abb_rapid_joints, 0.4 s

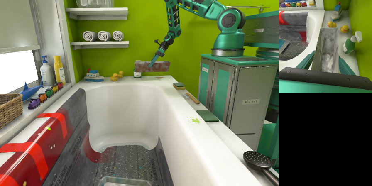R joints 44 59 -39 110 -71 -1 -48, 669 -499 518, 62 14 -77, 1 -99 -17, 84. Camera 836 904 753, -5 -94 -32, -100 6 -2
MoveAbsJ [43.6,58.8,-39.3,109.5,-71.4,-1.3,-48.5], vmax, fine, tool0;
g_MoveTo 84.1;

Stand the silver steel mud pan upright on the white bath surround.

MoveAbsJ [48.8,63.3,-34.4,104.9,-68.6,-2.0,-49.8], vmax, fine, tool0;
g_MoveTo 74.3;
